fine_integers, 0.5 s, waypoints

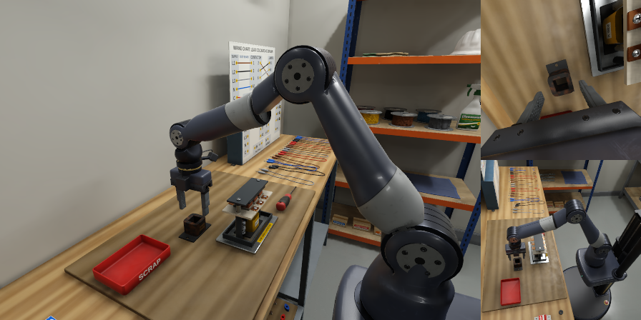R 590 -47 95, 0 -1 -100, -100 3 0, 72. Base. Camera 194 477 489, 39 -85 -36, -91 -42 -1
59010,-4694,9462,21838,-22482,29,7162,0,0,0

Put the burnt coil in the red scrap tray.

59040,-4665,4451,21856,-22493,60,7162,5,-1,-2
